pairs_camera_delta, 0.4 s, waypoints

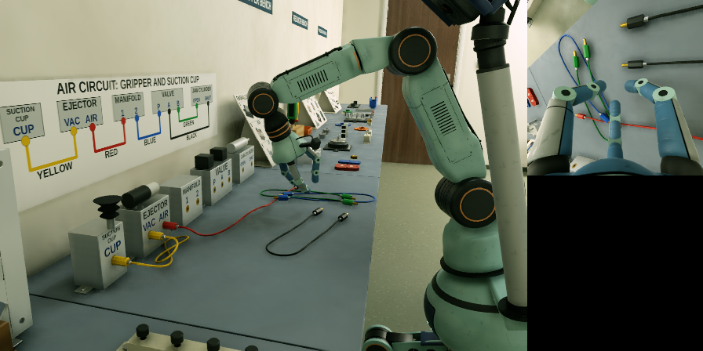R 112 20 1079, 46 79 40, -83 55 -14, 31, tips 0 -24 147, 21 12 147, -20 11 146. Base. Camera 371, 0 -97 -26

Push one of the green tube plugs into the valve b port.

position x=+60 y=-13 z=+48 rotation rx=-2.8 ry=+40.2 rz=-2.9 grip=-1 thumb thumb_x=+0 thumb_y=+0 thumb_z=+0 index index_x=+0 index_y=+0 index_z=+0 middle middle_x=-1 middle_y=+0 middle_z=+0 | base forward=-1 left=+0 turn_left=+0.0
